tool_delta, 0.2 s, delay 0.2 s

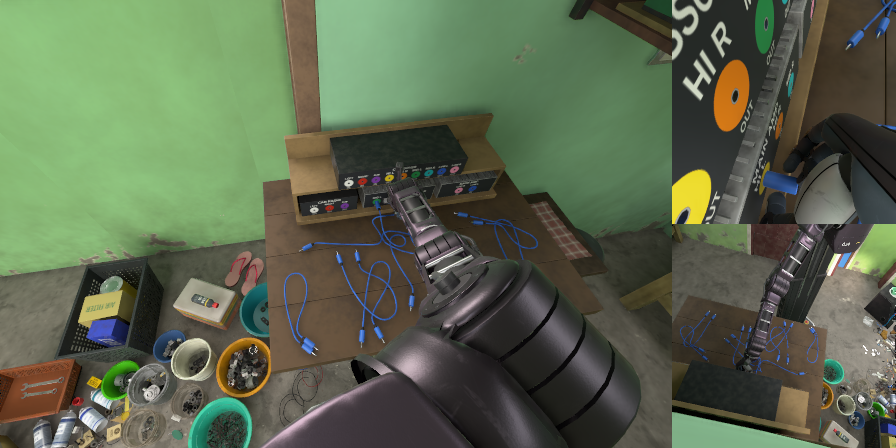R 167 705 589, -45 73 52, 87 49 7, 11, tips 14 23 91, 14 56 92, 5 36 61, -8 34 56, -18 33 50. Base. Head -41 54. Camera 745, 0 81 59, 100 0 0

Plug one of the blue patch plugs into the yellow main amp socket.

R496499481501499499500t500500500i500500500m500501503r499500502l500500500 B500500500 E500500
